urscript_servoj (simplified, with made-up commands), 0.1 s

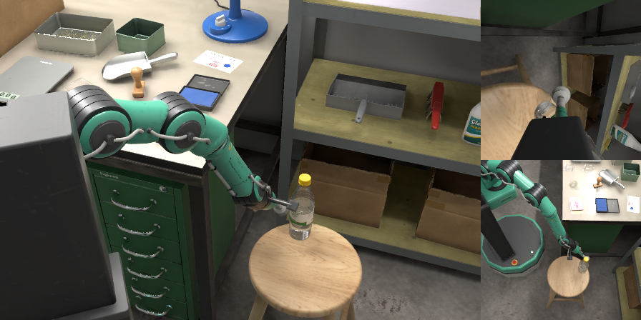R joints 69 72 31 52 -43 -17 -75, 333 -570 498, 40 -50 -77, 65 -45 62, 40. Torso joints 555. Camera -623 -161 1571, 72 -22 -66, -29 -96 0
servoj([1.2101, 1.2515, 0.5352, 0.9069, -0.7554, -0.2943, -1.3113])
rq_move(0)
set_torso([0.555])

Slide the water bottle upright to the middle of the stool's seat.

servoj([1.2028, 1.3771, 0.4324, 0.8289, -0.7927, -0.2378, -1.2250])
